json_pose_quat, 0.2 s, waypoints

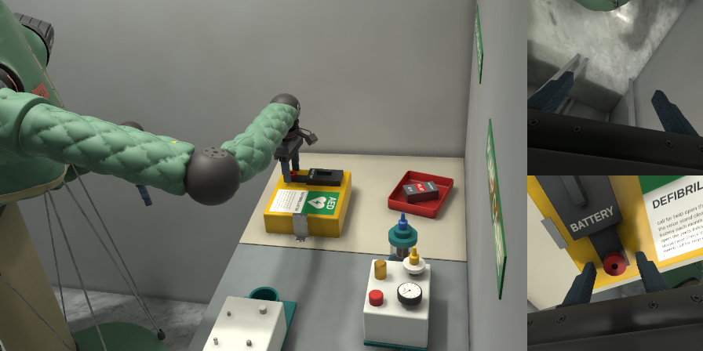R 767 -3 892, 0 0 -100, -52 -85 0, 56. L 328 156 808, 12 -8 -99, 18 98 -6, 110. Camera 614 -1439 1774, 4 85 -52, 99 -12 -12
{"right": {"position": [0.767, -0.003, 0.892], "rotation": [0.000, 0.962, -0.272, -0.001], "gripper": 0.056}, "left": {"position": [0.328, 0.156, 0.808], "rotation": [0.063, 0.090, 0.993, -0.037], "gripper": 0.110}}

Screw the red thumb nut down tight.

{"right": {"position": [0.764, -0.007, 0.922], "rotation": [-0.005, 0.963, -0.268, 0.006]}}
